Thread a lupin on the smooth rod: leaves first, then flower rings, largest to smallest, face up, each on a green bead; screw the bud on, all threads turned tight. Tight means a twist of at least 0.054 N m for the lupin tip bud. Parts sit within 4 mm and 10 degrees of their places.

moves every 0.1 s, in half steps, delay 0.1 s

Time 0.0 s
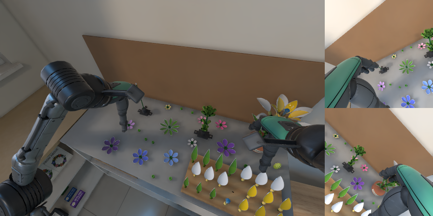C550 R554598293500600499520501598096t515488623i521606624m504606625r487607622l472604602e606597226 L466585319500600501480501402096t515512623i521394624m504394625r487393622l472396602e404593266

hold
R500492497e499502508 L500492497e505504512
R499474493502500499500e498498520 L499474493e512504527
R498454491e495484522 L500454490503500500500e519494533
R498442494503500500500e491470518 L499442493e525482531
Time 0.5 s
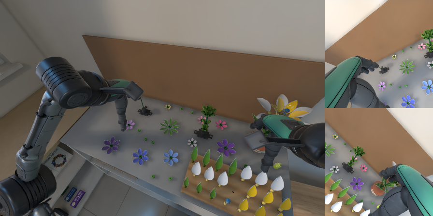C550 R554595292500600500520500598096t515488623i521606624m504606625r487607622l472604602e606597228 L466582318500600501480501402096t515512623i521394624m504394625r487393622l472396602e406593269

R499442496e489466515 L499442496e529476523
R500450500e489468512 L500452503e523472512
R502462506497500500500e489470509 L502464506e514468504
R502470509e494472505 L502472509497500500500e503468497
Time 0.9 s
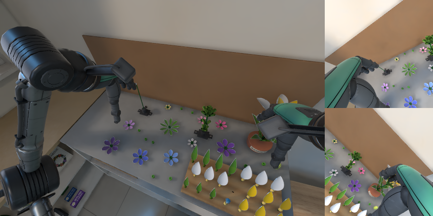C550 R554583292500600500520500598096t515488623i521606624m504606625r487607622l472604602e603589231 L466570318500600502480502402096t515512623i521394624m504394625r487393622l472396602e412587273

R501484507e498482504 L501484507e497476497
R501498504e501498504 L501498504
hold
R501502502498500501500
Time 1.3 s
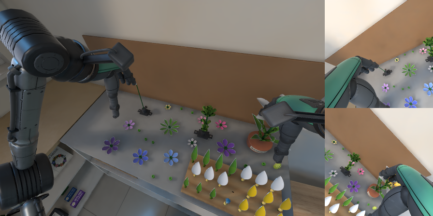C550 R554581293500600500520500598096t515488623i521606624m504606625r487607622l472604602e603586232 L466568319500600501480501402096t515512623i521394624m504394625r487393622l472396602e411584273

hold
R499496498
hold
B502505500
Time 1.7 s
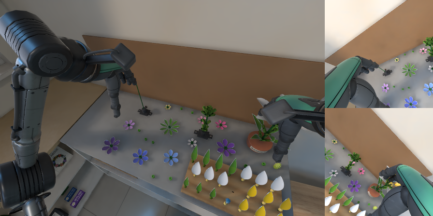C550 R554581293500600499520501598096t515488623i521606624m504606625r487607622l472604602e603587232 L466568319500600501481501402096t515512623i521394624m504394625r487393622l472396602e411584273

B505513500
B509523500
B513532500
B517541500
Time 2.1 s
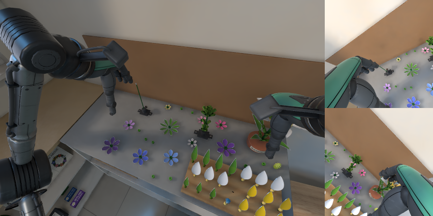C550 R548581297499600499520501598096t515488623i521606624m504606625r487607622l472604602e596587237 L460568323500600501481501402096t515512623i521394624m504394625r487393622l472396602e404584278

B521548500
B523554501
L497500503 B525560501
B527564501
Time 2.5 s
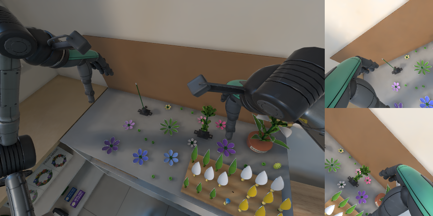C550 R531581309499600499520501598096t515488623i521606624m504606625r487607622l472604602e582587246 L443568335500600501481501402096t515512623i521394624m504394625r487393622l472396602e391584287

B528567500
B529568500
B528568500
B528565501
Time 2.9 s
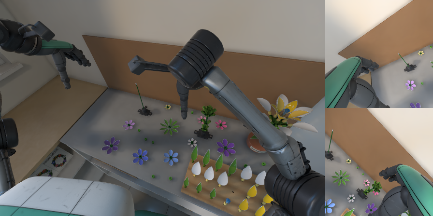C550 R506581326500600499520501598096t515488623i521606624m504606625r487607622l472604602e558587263 L418568352500600501481501402096t515512623i521394624m504394625r487393622l472396602e366584304

B526562501
B524558500
B522553500
B519546500
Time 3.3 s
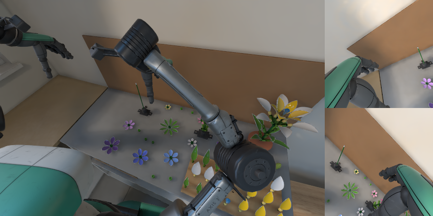C550 R484581342500600499520501598096t515488623i521606624m504606625r487607622l472604602e535587279 L395568367500600501481501402096t515512623i521394624m504394625r487393622l472396602e344584319

B516538501
B512529500
B508519500
B504509500
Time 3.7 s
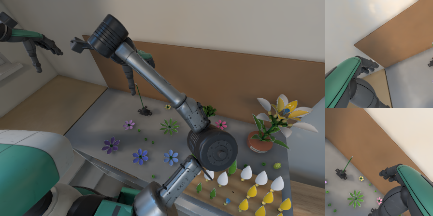C550 R469581351500600499520501598096t515488623i521606624m504606625r487607622l472604602e519587290 L381568377500600501481501402096t515512623i521394624m504394625r487393622l472396602e327584330

hold
hold
hold
hold
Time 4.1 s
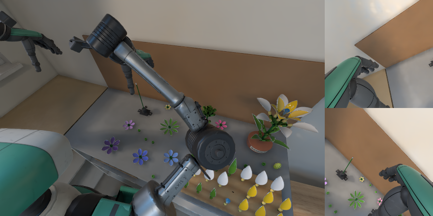C550 R470581351499600499520501598096t515488623i521606624m504606625r487607622l472604602e519587290 L382568376500600501481501402096t515512623i521394624m504394625r487393622l472396602e327584330

R496500501
hold
hold
hold
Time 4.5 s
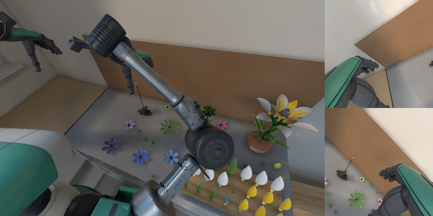C550 R469581351500600499520501598096t515488623i521606624m504606625r487607622l472604602e519587290 L381568377500600501481501402096t515512623i521394624m504394625r487393622l472396602e327584330

hold
Li499500500m500510500r500504501
Li497500500m500534493r500524499l501512505
Li495500500m501554471r501557481l504543504
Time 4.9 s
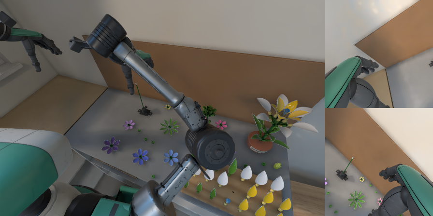C550 R470581351500600499520501598096t515488623i521606624m504606625r487607622l472604602e519587290 L381568377500600501481501402096t515512623i520394624m504401625r488396622l472396603e327584330

Li495500500m502548457r502559455l507562480
Lm502525463r503536450l505548456
Lm501507481r501510468l502520458
Lm500502493r501501489l500501477
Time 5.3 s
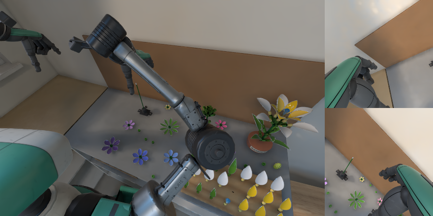C550 R470581351500600499520501598096t515488623i521606624m504606625r487607622l472604602e519587290 L381568377500600501481501402072t515512623i515395624m506456581r490460574l478462574e327584330

Lm500501495l500499493
Lm500500496r500499496l501500497
Ri499500500m500490500r500497501
Ri497500500m500466493r500476499l501488505
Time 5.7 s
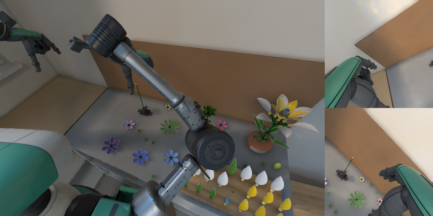C550 R470581351500600499520501598096t515488623i521606624m504606625r487607622l472604602e519587290 L381568377500600501481501402072t515512623i515395624m506456575r490460567l479461560e327584330

Ri495500500m501446471r501442481l505457504
Ri495500500m502452457r502441455l507438480
Rm501475463r503464451l505452456
Rl503480459
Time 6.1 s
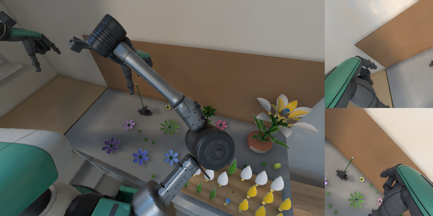C550 R470581351500600499520501598073t515488623i516605624m505547590r489543589l478547595e519587290 L381568377500600501481501402072t515512623i515395624m506456575r490460566l479461560e327584330

Rm501498493
Rm501499495r500500497l500501492
Rm500500496r500500498
Rr500500498
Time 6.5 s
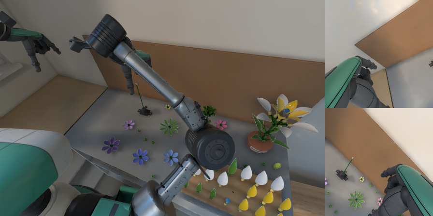C550 R470581351500600499520501598072t515488623i515605624m506543576r490539570l479539562e519587290 L381568377500600501481501402072t515512623i515395624m506456575r490460566l479461560e327584330

R494502502500500503500r500500498l500500499
R485508504498500510500r500500498
R474516506497500518500e503506500
R462520508496500527500r500501499e506508498
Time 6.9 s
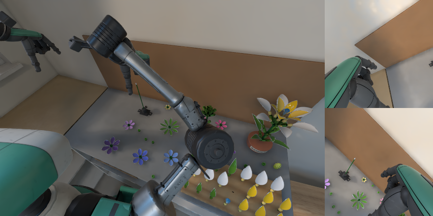C550 R467582352495600498520503598072t515488623i515605624m506544575r490539567l478539560e519587291 L381568377500600501481501402072t515512623i515395624m506456575r490460566l479461560e327584330

R451524509494500536500r500501499e506508498
R440526508488502546500e506512501
R430528506483504552500e507518502
R422526502477508560500e508520501
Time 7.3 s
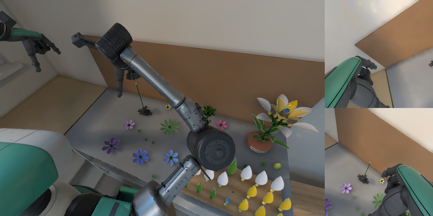C550 R456587353469595493519514597072t515488623i515605624m506544575r490540566l478539560e520589291 L381568377500600501481501402072t515512623i515395624m506456575r490460566l479461560e327584330

R415520500470512571500e510522500
R412510497461518579500e513526497
R415500497449524586500e510526500
R420488501438528592500e512530498
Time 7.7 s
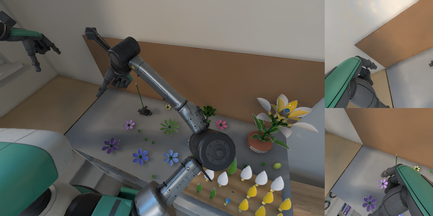C550 R437589353427565480514544589072t515488623i515605624m506544575r490540566l478539560e521593291 L381568377500600501481501402072t515512623i515395624m506456575r490460566l479461560e327584330

R431474510425534598500e515532496
R448462522412540601500e515532493
R469458538398542602500e512530495
R489454553388542603500e514530491
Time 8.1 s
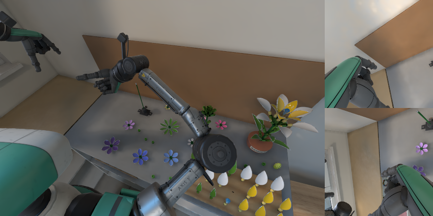C550 R423581356401493487488585551072t515488623i515605624m506544575r490540566l478539560e524599290 L381568377500600501481501402072t515512623i515395624m506456575r490460566l479461560e327584330

R509452565382538602500e511528494
R524452563381532601500e509528495
R531456557379524599500e509522492
R534462547380516596500e506518495
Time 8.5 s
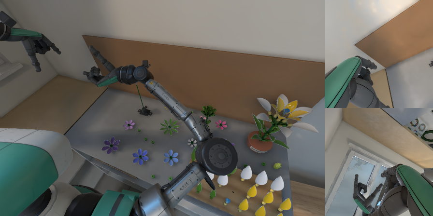C550 R427569372437440549426566485072t515488623i515605624m506544575r490540566l478539560e526605289 L381568377500600501481501402072t515512623i515395624m506456575r490460566l479461560e327584331

R531472541380510593500e506508492
R530492537379504592500
R528516534377502590500
R524538529378502587500
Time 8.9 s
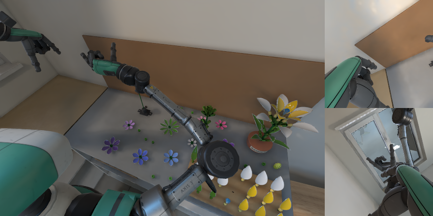C550 R435568382472474592407483467072t515488623i515605624m506544575r490540566l478539560e527607288 L381568377500600501481501402072t515512623i515395624m506456575r490460566l479461560e327584330

R516556520378500582500
R508572506380500578500
R499582493382502574500e503514497
R491588479384504567500
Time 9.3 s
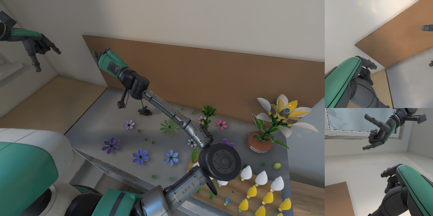C550 R437585384469538587435424510072t515488623i515605624m506544575r490540566l478539560e528609286 L381568377500600501481501402072t515512623i515395624m506456575r490460566l479461560e327584330

R486588467386504560500
R489588458393506552500
R500590456398512540500
R525592464408516524500
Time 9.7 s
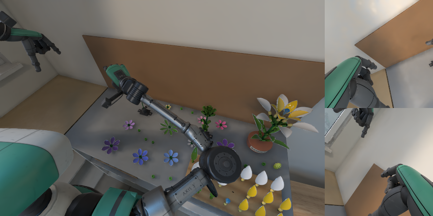C550 R434605375450575544466437570072t515488623i515605624m506544575r490540566l478539560e529611285 L381568377500600501481501402072t515512623i515395624m506456575r490460566l479461560e327584331

R558594479421518508500
R590598493437518492500
R608594499451512481500
R614582500463506474500
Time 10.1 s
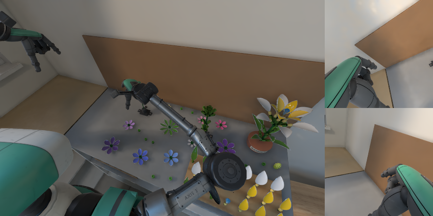C550 R447622371453587514476472593072t515488623i515605624m506544575r490540566l478539560e531612282 L381568377500600501481501402072t515512623i515395624m506456575r490460566l479461560e327584331

R606568496473502476500
R589552495479500481500
R570542491484498484500
R552530491487496487500
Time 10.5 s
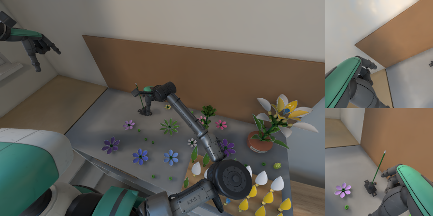C550 R469637369467594496475495597072t515488623i515605624m506544575r490540566l478539560e533615276 L381568377500600501481501402072t515512623i515395624m506456575r490460566l479461560e327584331

R533520493491498492500
R516508497
R504502499
hold
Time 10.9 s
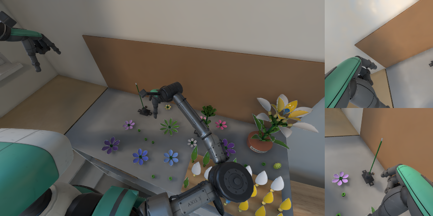C550 R474640367470595492474500596072t515488623i515605624m506544575r490540566l478539560e534615275 L381568377500600501481501402072t515512623i515395624m506456575r490460566l479461560e327584331

hold
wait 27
R503506497t500505502i500489502 L511516494499504498500t500495502i500511502e486506496
R506514498t500511502i500483500e501510494 L524536488500508497500t500489502i500517500e475510492
R507518496t500511501i500485496 L537558482499512496500i500515496e463514486
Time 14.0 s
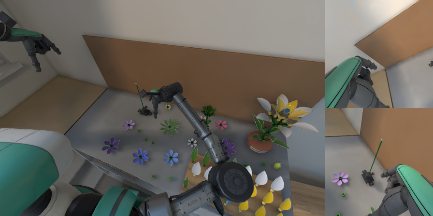C550 R474640367470595492474500596070t515489623i515602624m506544575r490540566l478539560e534615275 L382569376500600501480501402069t515511623i515398624m506456575r490460566l479461560e326584330

R507520496500502500500t500511499i500488489 L546572478498514494500t500489500i500511489e462516485
R509518498t500509495i501489484 L552582475496518493500t500491495i501511484e468520490
R509520498500502500500t499510489i501490488 L555584476496518493500t500491491i501511488
R512526495500502500500t500512484i501490494 L555584476496518493500t500490485i501510494
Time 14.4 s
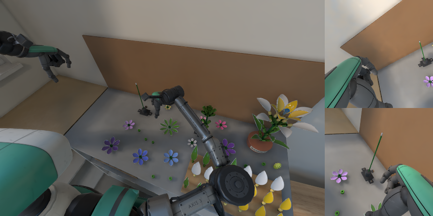C550 R476644367470595492474500597040t515506622i516579611m506544575r490540566l478539560e535617273 L393585372504600500469501405041t516494623i516421611m506456575r490460566l479461560e318589328

R515532496500504500500t501510487i501490499 L555584476496518493500t500489486i501510499
R515534496t502511492i501495499 L554584474496518493500t501488491i501505500
R513534494500504500500t501509497i501495499 L554584474496518493500t501490496i501505500
R513534494t501509500i500499500 L555584476496518493500t501490499
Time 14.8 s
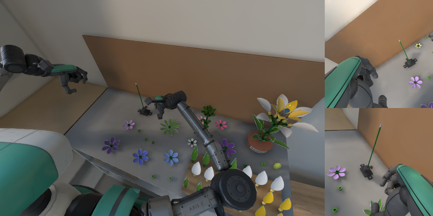C550 R479651366470595493476500597022t517520607i517569608m506544575r490540566l478539560e535619270 L404602367508600497457501410022t516480607i517431608m506456575r490460566l479461560e317598330

R515536496500504500500t499499500i500497500m500500499r500500499l501500499 L553584477496518493500t500501499i500502499m500500499
R515534496t500496500m501500500r500500499l501500500 L553584477495518494500t500500499i501504498m500500497r500500498l500499498
R515534496500502500500t500501499i500498500r499500500 L553584477495518494500t501499500i500501500m501500500r500501500l500499500
R515534496500504500500t501504500r500500501 L555586476495518494500m500500501r500500501
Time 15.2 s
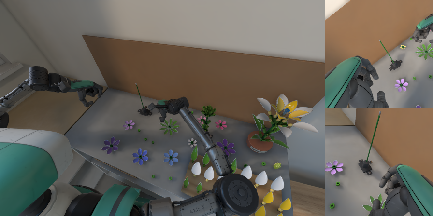C550 R482658365470595493479500598019t517522607i517566607m506544574r490540566l479539560e536621267 L415619362512599493446500416016t517477606i518435607m506456573r490460565l479461559e318605333

R515536496m499500500 L553586477496518493500t500496500r500500501l500500501
R515534496500504500500t500501500i500499500m499500500 L553586477496516493500t500498499i500503499
R515534496t500503499i501496499m500500498r500500498l500500499 L552586475495516494500t500498500i499500500e519536513
R515534496502504499500t500500499i500499500m501500500r500500499l500500499 L552586475495516494500i500499500e523534512
